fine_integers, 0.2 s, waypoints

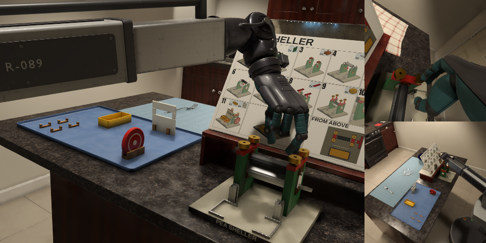R 672 -228 163, 0 1 -100, -20 -98 -1, 39, tips 14 21 122, 24 74 123, 6 74 123, -9 31 78, -18 32 70. Base. Camera 88 -541 381, 67 69 -29, 73 -68 7
67247,-22805,16286,-31108,3162,-42,3854,1448,2054,12188,2356,7387,12305,598,7428,12292,-865,3142,7820,-1821,3224,7008,0,0,0

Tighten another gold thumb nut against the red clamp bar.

66827,-21052,16286,-31304,-1618,-84,3935,1445,2047,12188,2416,7446,12353,589,7459,12312,-869,3126,7765,-1744,3217,7096,53,40,0
